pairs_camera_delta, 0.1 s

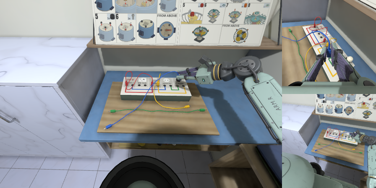R 203 -93 561, -62 -4 78, 54 -74 39, 12. Base. Camera 1348, 0 -70 -72

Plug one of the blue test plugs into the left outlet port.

position x=-19 y=-21 z=+23 rotation rx=+3.0 ry=+1.4 rz=+9.4 grip=-12 | base forward=+0 left=+0 turn_left=+0.0
